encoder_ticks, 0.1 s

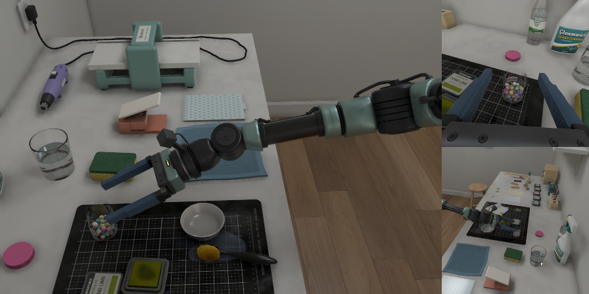R joints 21 50 -85 64 111 -16 116, 621 331 90, 47 81 -34, 87 -50 0, 77. Torso joints 625. Camera 106 581 676, 52 -55 -65, -73 -68 -1
2291,2617,1085,2780,3314,1866,3367,77,625

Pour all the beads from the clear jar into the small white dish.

2180,2571,1230,2647,3365,1817,3220,74,625
